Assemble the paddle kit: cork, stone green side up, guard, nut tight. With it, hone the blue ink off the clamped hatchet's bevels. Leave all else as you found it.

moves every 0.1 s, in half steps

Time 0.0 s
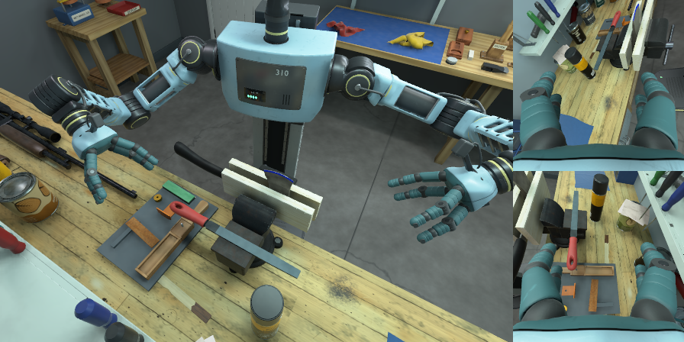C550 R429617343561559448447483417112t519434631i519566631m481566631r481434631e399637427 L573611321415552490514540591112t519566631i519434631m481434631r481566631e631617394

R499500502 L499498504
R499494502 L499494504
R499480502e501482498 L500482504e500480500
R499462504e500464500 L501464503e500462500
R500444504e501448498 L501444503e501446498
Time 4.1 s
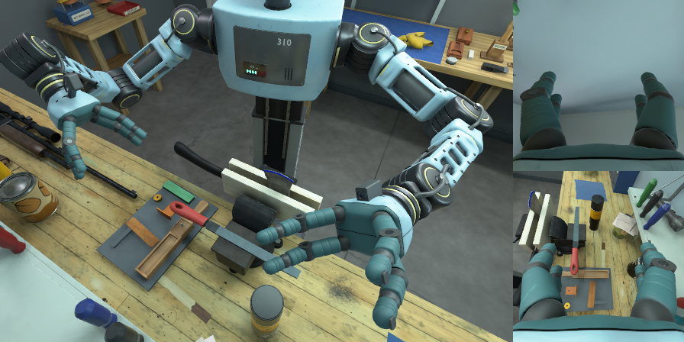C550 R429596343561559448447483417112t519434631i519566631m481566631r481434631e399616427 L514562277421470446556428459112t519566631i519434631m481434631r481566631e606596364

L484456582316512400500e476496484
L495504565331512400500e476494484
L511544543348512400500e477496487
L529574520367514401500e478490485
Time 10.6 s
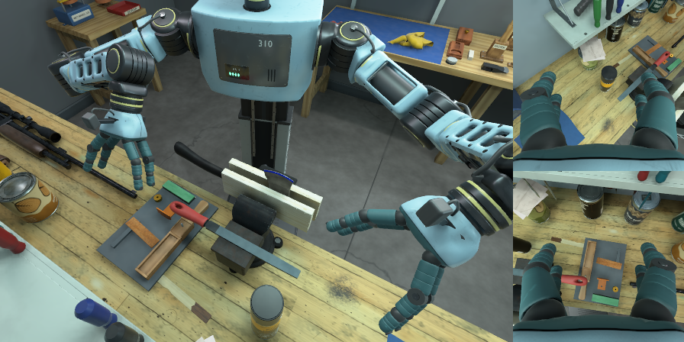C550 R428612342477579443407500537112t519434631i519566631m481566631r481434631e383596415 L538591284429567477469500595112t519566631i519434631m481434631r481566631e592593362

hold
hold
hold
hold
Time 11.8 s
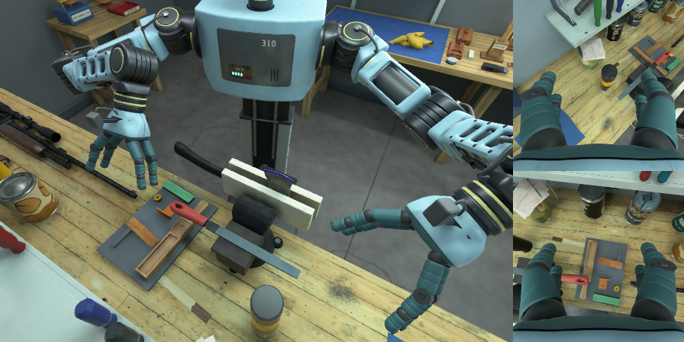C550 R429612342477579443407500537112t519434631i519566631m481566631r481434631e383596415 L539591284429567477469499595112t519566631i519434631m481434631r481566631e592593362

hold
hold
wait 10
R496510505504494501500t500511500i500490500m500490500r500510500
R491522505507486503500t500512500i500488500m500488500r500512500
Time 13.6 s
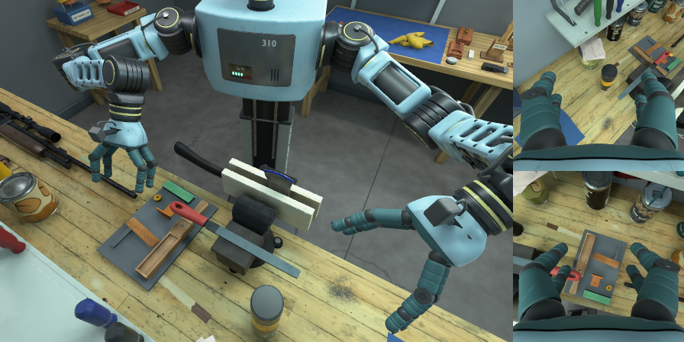C550 R426620343483583448402494521081t519453631i519550631m481550631r481450631e380597421 L539591284429567477469499595112t519566631i519434631m481434631r481566631e593593362

R477568510526460506500t500515485i500488489m500488489r500512489
R477568510526460506500t500516483i500483482m500483482r500517482
R477568508525460508500t500513486i500485484m500485484r500515484
R475570509525462508500t500505494i500489488m500489488r500511488
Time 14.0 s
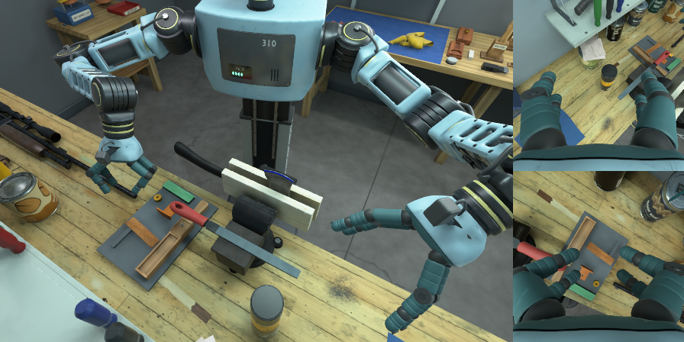C550 R422632345491590457401489497044t519471613i519531617m481531617r481469617e379597426 L539591284429567477469499595112t519566631i519434631m481434631r481566631e592593362

R475570507525460508500t500502497i500496495m500496495r500504495
R477570510526460506500t500501500i500500499m500500499r500500499
R477568508525460508500t500504498i500496499m500496499r500504499
R477568508525462508500t500501500i500499500m500499500r500501500
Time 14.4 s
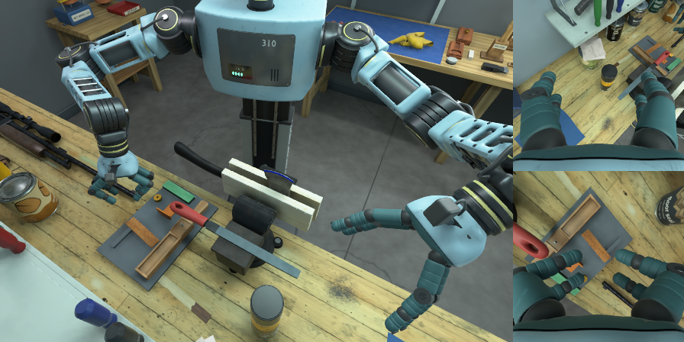C550 R418644346495595470405487473037t519474611i519527612m481527612r481473612e379599427 L539591284429567477469499595112t519566631i519434631m481434631r481566631e592593362

R477568508525462508500t500502499i500496498m500496498r500504498
R477570508525460508500t500498500i500501499m500501499r500499499
R477570508523460507500
R477570508523460507500
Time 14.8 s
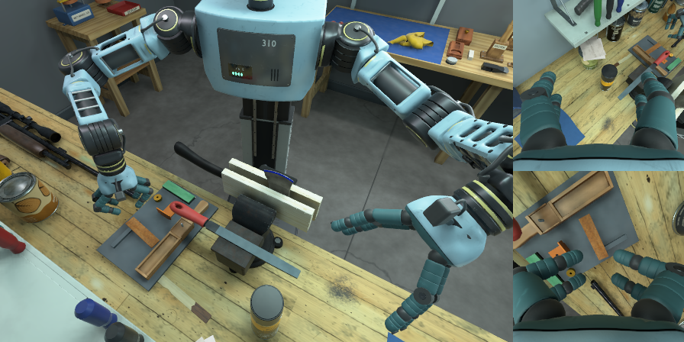C550 R414656347497598483414488450035t519474610i519526611m481526611r481474611e380601424 L539591284429567477469499595112t519566631i519434631m481434631r481566631e593593362

R479568509523460507500
R478568511525462508500
R479564509523464507500
R480560507521466506500
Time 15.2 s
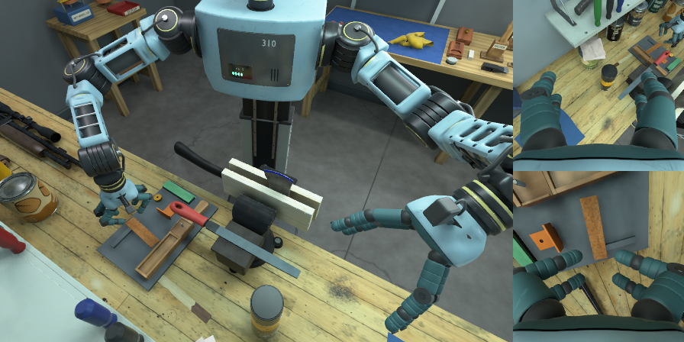C550 R411667348495600496428494431036t519474610i519526611m481526611r481474611e383605421 L539591284429567477469499595112t519566631i519434631m481434631r481566631e593593362

R484548507517472505500
R489536506513478505500
R494520504
R497510503504494501500
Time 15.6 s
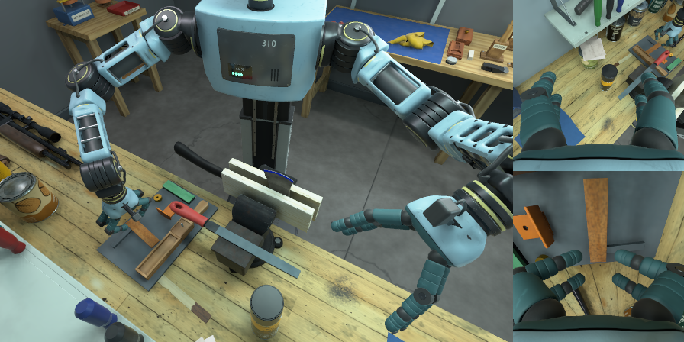C550 R408675349492600504439498421036t519474610i519526611m481526611r481474611e385607418 L539591284429567477469499595112t519566631i519434631m481434631r481566631e593593362

hold
hold
hold
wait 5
R501512503
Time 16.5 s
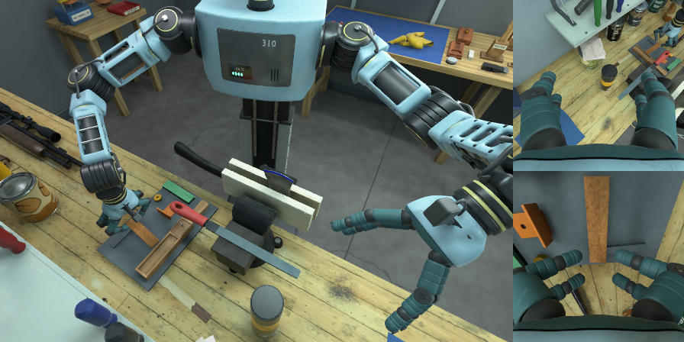C550 R408675349492600505439499421036t519474610i519526611m481526611r481474611e385607418 L539591284429567477469499595112t519566631i519434631m481434631r481566631e593593362

R500526504
R500534504
R499534504497498501500
R499530502
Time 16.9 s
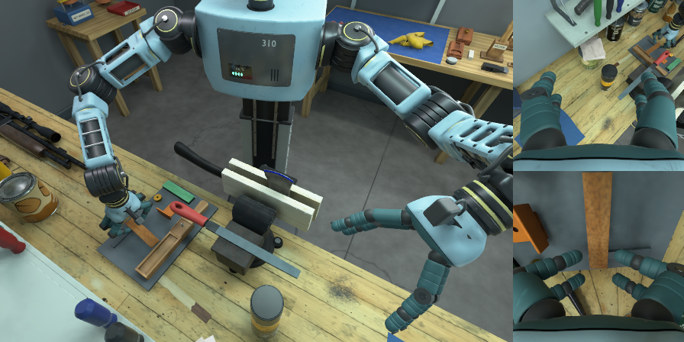C550 R408680349492600504439499421036t519474610i519526611m481526611r481474611e386609417 L539591284429567477469499595112t519566631i519434631m481434631r481566631e593593362

R499528504
R499526504
R499524504
hold
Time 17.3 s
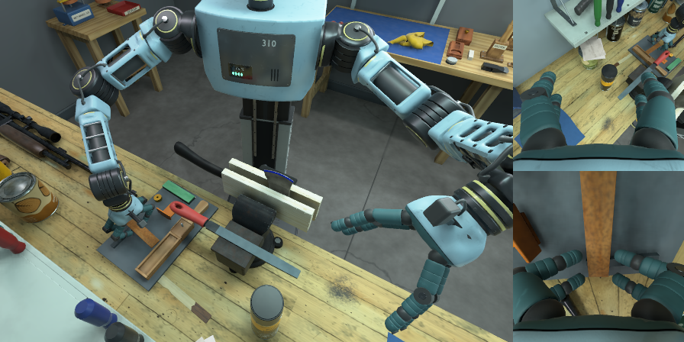C550 R408684350492600504440498420036t519474610i519526611m481526611r481474611e386610417 L539591284429567477469499595112t519566631i519434631m481434631r481566631e593593362

R499508502
hold
Rt500504499i500497499m500497499r500503499
hold
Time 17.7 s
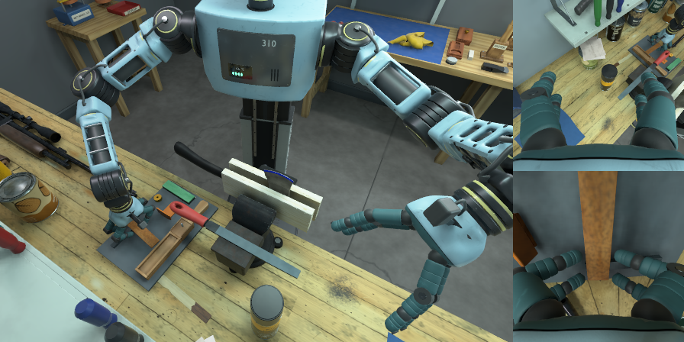C550 R408686350492600504440498420035t519474610i519526610m481526610r481474610e387611417 L539591284429567477469499595112t519566631i519434631m481434631r481566631e593593362

Ri500497499m500497499r500503499
Rt500506499i500497499m500497499r500503499
Ri500494499m500494499r500506499
Rt500505500
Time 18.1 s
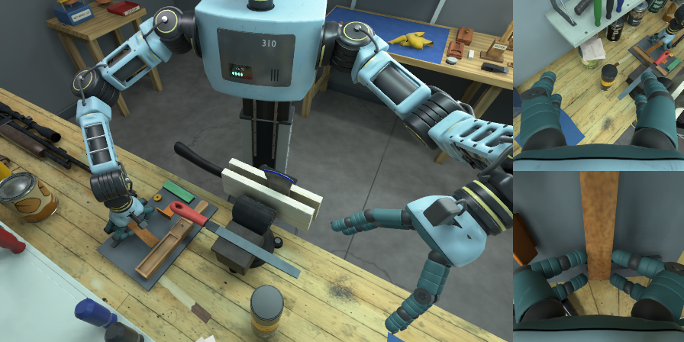C550 R408686350492600504440498420025t519481609i519522609m481522609r481478609e387611417 L539591284429567477469499595112t519566631i519434631m481434631r481566631e593593362

Rt500499500i500500499m500495500r500505500
Ri500502500m500495500r500505500
Ri500502500m500501500r500505500
Rr500505500
